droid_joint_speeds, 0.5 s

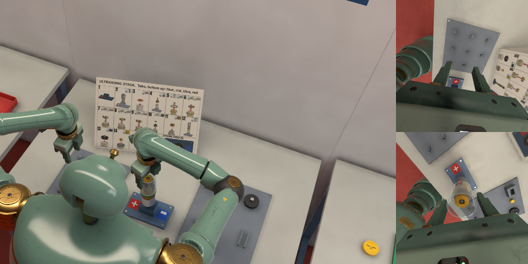R joints 84 13 -78 104 125 -127 -117, 406 -5 229, 0 0 -100, 94 -34 0, 68. L joints 90 64 -85 122 123 -111 3, 403 279 224, 0 0 -100, 100 -2 0, 50. Torso joints 336. Base. Camera -391 -360 1641, 59 15 -79, 33 -94 7

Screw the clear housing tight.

[0.03, 0.00, -0.03, 0.00, -0.01, 0.06, 0.00, 0.50, 0.00, 0.00, 0.00, 0.00, 0.00, 0.00, 0.00, 0.55, 0.000, 0.000, 0.000, 0.000]
